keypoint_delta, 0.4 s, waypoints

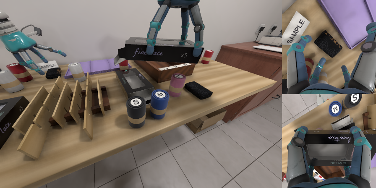R 74 53 274, -2 100 1, -67 -3 74, 126, tips 0 -72 122, 72 0 122, 0 72 122, -72 0 122. L -427 158 399, 15 97 17, 84 -21 49, 105, tips 0 97 106, 63 0 123, 0 -22 123, -63 0 123. Base. Camera 213, 0 62 79, 100 0 0

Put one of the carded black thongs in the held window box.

R500500500494500507506500494t500515504i479495505m501481505r519495505 L500533501503499501496501497t500502498i500500500m500500500r500500500 B500500500
